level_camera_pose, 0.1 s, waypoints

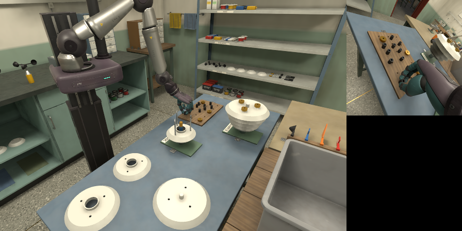R 52 546 949, 0 100 0, 100 0 -7, 5, tips 15 37 124, 23 57 125, 6 57 125, -10 40 62, -21 40 56. Base. Camera 577, -1 51 86, 100 3 0
R513637487500600500600500493005t500500500i500500500m500500500r500500500l500500500 B500500500

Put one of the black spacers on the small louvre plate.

R512623483500600500600500493000t501508498i499496499m500495498r500500496l500500498 B500501500
